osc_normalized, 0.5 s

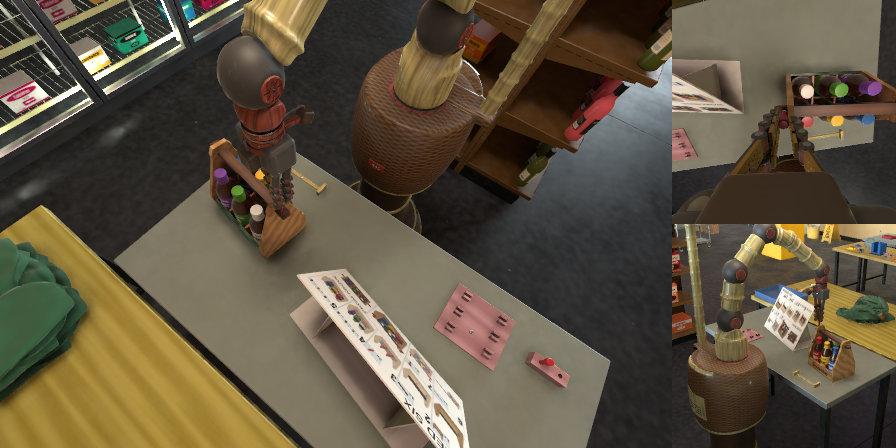R 580 -48 271, 0 2 -100, -14 -99 -2, 15. Base. Camera 795 222 812, -39 -22 -89, -60 79 6

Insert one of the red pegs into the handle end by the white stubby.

[-0.003, 0.002, -0.058, 0.000, 0.000, 0.000, 1.00, 0.000, 0.000, 0.000]
